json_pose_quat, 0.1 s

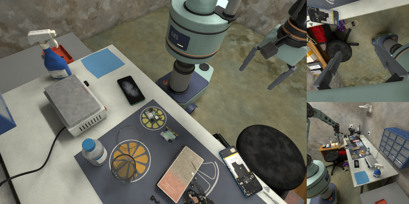R 361 447 258, 0 0 -100, 0 -100 0, 80. Camera 805 465 579, -40 -37 -84, -74 66 7
{"arm": {"position": [0.361, 0.447, 0.258], "rotation": [0.000, 1.000, 0.000, 0.000], "gripper": 0.080}}

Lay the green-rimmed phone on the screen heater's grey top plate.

{"arm": {"position": [0.361, 0.448, 0.257]}}
